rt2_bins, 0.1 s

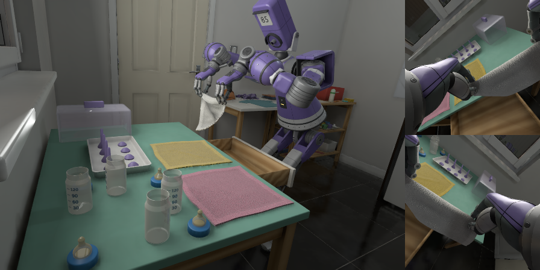R 499 -97 969, 0 0 -100, 100 1 0, 2, tips 15 42 123, 20 59 126, 3 58 126, -13 52 122. L 498 93 970, 0 0 -100, -100 -2 0, 1, tips 16 -42 122, 22 -59 125, 4 -58 124, -12 -53 122. Base. Camera 1076 985 1142, -46 -84 -30, -89 46 7

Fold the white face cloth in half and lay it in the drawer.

0 131 114 129 128 128 128 255 128 128 128 128 128 128 128 128 128 128 128 128 130 114 129 128 128 128 255 128 128 128 128 128 128 128 128 128 128 128 128 128 128 128
